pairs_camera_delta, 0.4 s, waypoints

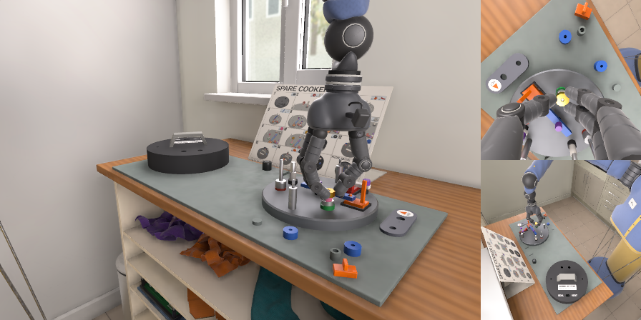R 172 50 566, -3 96 27, -100 -1 -7, 12, tips 0 -18 176, 15 16 178, -15 16 178. Base. Camera 278, -1 -96 -27

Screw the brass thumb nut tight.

position x=-1 y=+1 z=-2 rotation rx=+0.2 ry=+42.5 rz=+12.2 grip=-12 thumb thumb_x=+0 thumb_y=+9 thumb_z=-3 index index_x=+0 index_y=-7 index_z=-2 middle middle_x=+0 middle_y=-7 middle_z=-3 | base forward=+0 left=+0 turn_left=+0.0
